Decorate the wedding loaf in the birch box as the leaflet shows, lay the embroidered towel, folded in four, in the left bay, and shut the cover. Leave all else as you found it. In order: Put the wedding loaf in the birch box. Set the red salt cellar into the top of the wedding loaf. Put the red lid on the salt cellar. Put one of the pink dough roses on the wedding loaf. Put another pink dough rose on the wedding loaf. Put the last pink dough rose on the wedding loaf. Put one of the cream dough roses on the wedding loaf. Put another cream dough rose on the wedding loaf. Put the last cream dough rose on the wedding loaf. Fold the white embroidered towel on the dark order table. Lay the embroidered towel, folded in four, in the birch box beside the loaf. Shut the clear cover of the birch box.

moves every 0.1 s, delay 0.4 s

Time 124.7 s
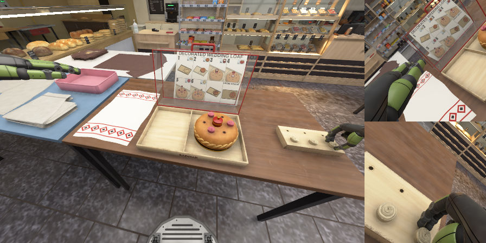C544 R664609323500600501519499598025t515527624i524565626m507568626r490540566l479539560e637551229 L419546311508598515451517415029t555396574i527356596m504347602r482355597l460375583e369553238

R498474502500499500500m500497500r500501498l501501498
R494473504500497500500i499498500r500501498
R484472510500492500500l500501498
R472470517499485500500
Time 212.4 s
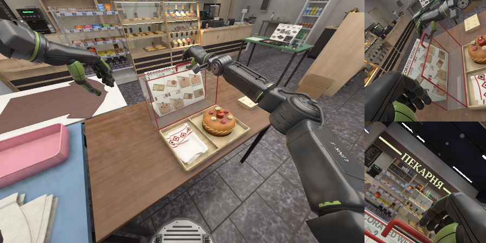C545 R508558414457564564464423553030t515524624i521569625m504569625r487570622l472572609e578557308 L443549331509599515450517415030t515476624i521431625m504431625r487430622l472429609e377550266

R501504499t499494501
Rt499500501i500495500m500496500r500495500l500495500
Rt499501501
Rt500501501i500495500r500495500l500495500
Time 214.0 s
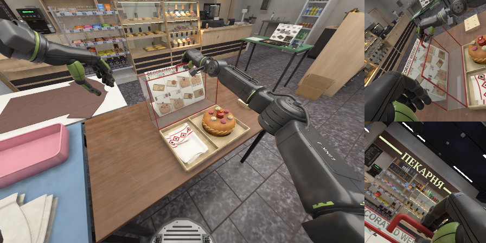C545 R506562417458564564464423553003t516538624i521556625m504557625r487557622l472559609e573560309 L444549331509599515450517415030t515476624i521431625m504431625r487430622l472429609e378550266

R519494468500500501500t501507498i500493498m500500501r501497499
R525494460t501505498i499494498l500499500
R528496456501500501500t501504499i499495499m500501501
R528499456501500501500t501502500r500498499l501500500
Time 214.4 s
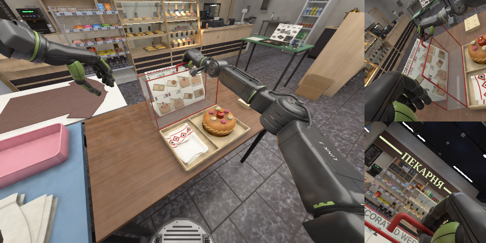C545 R506562417458564564464423553000t516544622i520554625m504553623r487555622l472559609e576558308 L444549331509599515450517415030t515476624i521431625m504431625r487431622l472429609e378550266

R528503456501500501500t501501500i500497499r500499499
R528506457t501500500
R527509457501499501500t500499500i500498499
R527512458i500499500m500501501l499501500
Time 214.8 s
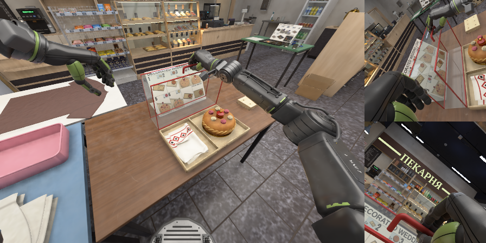C545 R516559401457563565465422552000t516543622i521554625m504553624r488553622l472559609e593567301 L444549331509598515450517415030t515476624i521431625m504431625r487431622l472429609e377550266

R527516458501499501500t500499500
R526519459501500501500
R525522461501500501500t500499501m500501500
R524524463501499501500
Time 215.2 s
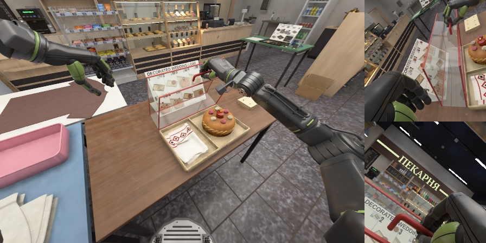C545 R528562383457561566466421551000t516541623i521553625m504554624r488553622l473559609e609575288 L443549331509598515450517415030t515476624i521431625m504431625r487430622l472429609e377550266

R523527464501499501500
R521530466501500501500
R520533468501500501500i500501500
R519535470t500501499
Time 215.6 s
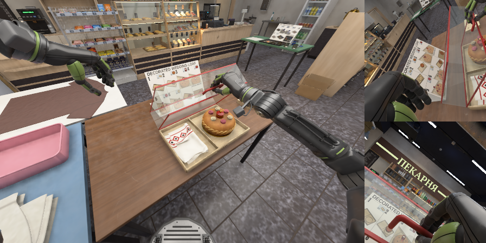C545 R539570366456559568467420550000t515539624i521553625m504555625r488553622l472560609e621582271 L443549331509598515450517415030t515476624i521431625m504431625r487430622l472429609e377550267

R517537472501500501500
R516540474501500501500
R515542476501500501500
R513544478
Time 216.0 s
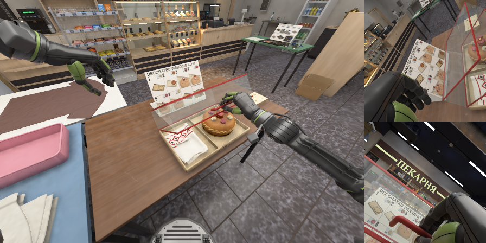C545 R549583352455557568468418548002t515537625i521552625m504555625r488553622l472560609e628588252 L443549332509599515450517415030t515476624i521431625m504431625r487431622l472429609e377550267

R511542482501500501500
R508536486r500499500
R506531489
R505528491500500500500i500499500e491514489
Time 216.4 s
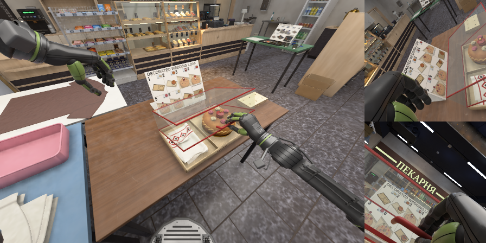C545 R555598343454556569469417547003t515536624i521553625m504555625r488553622l472560609e626596234 L443549332509599515450517415030t515476624i521431625m504431625r487430622l472429609e377550267

R504523493e492513492
R503517495e494509495
R502512496501500500500e495505497
R501512497
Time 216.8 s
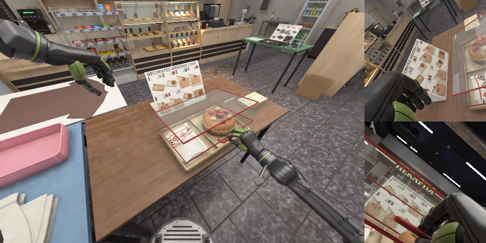C544 R559617336454554570470416546004t515536625i521554625m504555625r487554622l472560609e621603225 L443549332509599515450517415030t515476624i521431625m504431625r487431622l472429609e377550267

R501511497i500499500
R501511497
R501512497
R502514497
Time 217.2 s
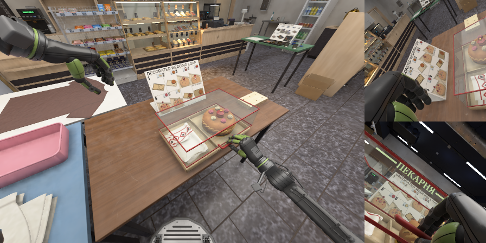C544 R561624334454554570470416545004t515536625i521554625m504555625r487555623l472560609e618607222 L443548332509599515450517415030t515476624i521431625m504431625r487430622l472429609e378549268

R502514497t500500501i500500499r501501499l500498500
R502514498
R502511498i500497498m500499500r501499498
R501499499500500500500r500497497l501496500
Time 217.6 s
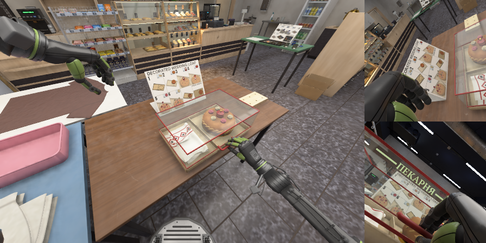C544 R561629334453553571470415544003t515538624i521556626m504556625r487556623l472560609e617608222 L443548332509599515450517415030t515476624i521431625m504431625r487430622l472429609e378549268

Ri500494498r500495497l501495499
Ri500494497m500498499r500495497l501494499
Ri500495498r501495498
Ri499495499l501495499
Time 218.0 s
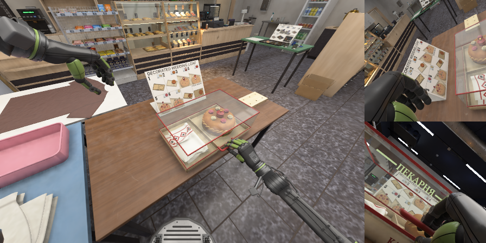C544 R561631334454552571470415543006t515538625i521560627m504557626r487560623l472563610e616610222 L443548332509598515450517415030t515476624i521431625m504431625r487431622l472429609e378549268

Rt500498499i499498499m500502500r501498498l501497499
R502499498t500488499i500508499m500512500r500505498l500506500
R502496498i500511498r500506498l500507500
R505491493t500491500i500511499r500506498l500508500
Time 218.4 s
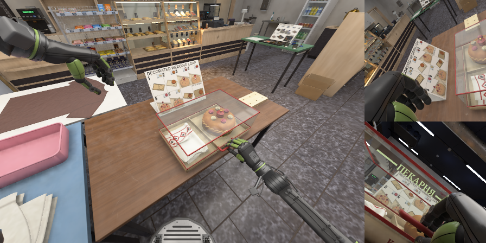C545 R561631334453552571469415542003t515538625i521557625m504556625r487558621l472560609e616609221 L443548332509599515450517415030t515476624i521431625m504431625r487431622l472429609e378549267

R509486486t500497500i500505501m500502500r500507500l500506500
R512481481t500488500i500512501m500512500r500514502l500513500
R513477479t500488500i500511501m500512500r500515502l500513500
R514472478t500489500l500511500
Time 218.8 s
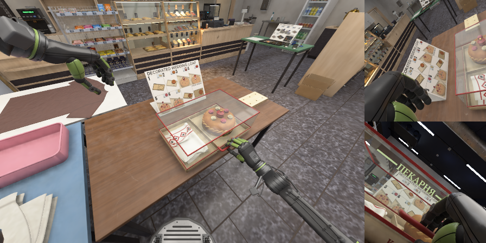C544 R561631334453553571469415543014t515532624i521560624m504562625r488561620l472562609e616609221 L443548332509599515450517415030t515476624i521431625m504431625r487430622l472429609e378549267

R515468477i500504501m500504500
R512471480
R508478485
R505487492
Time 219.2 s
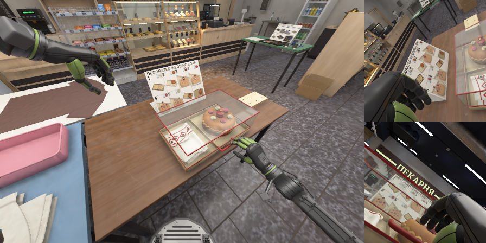C544 R565624328453553571470415543036t515522624i521573625m504572625r488573621l472574610e620602214 L443548332509599515450517415030t515476624i521431625m504431625r487430622l472429609e377549268

hold
hold
R500500500
hold
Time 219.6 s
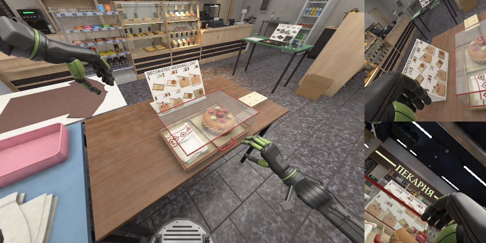C544 R571612318453553571470415543050t515514624i521580626m504579625r488580621l472582610e624591206 L443548332509598515450517415030t515476624i521431625m504431625r487430622l472429609e377549268

R500499499
hold
hold
hold
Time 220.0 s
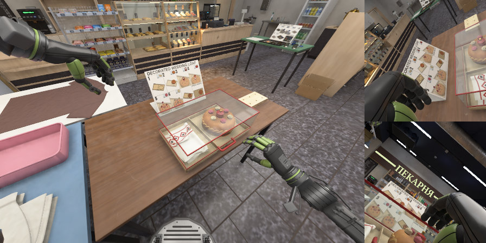C544 R571610318453553571470415543050t515514624i521579626m504579625r488580621l472582610e624590205 L443548332509599515450517415030t515476624i521431625m504431625r487431622l472429609e377549268

hold
hold
hold
hold
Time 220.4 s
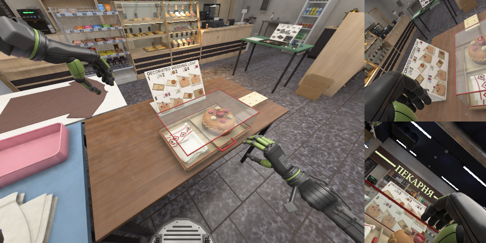C544 R571610318453553571470415543050t515514624i521579626m504579625r488580621l472582610e624590205 L443548332509599515450517415030t515476624i521431625m504431625r487430622l472429609e377549268

done
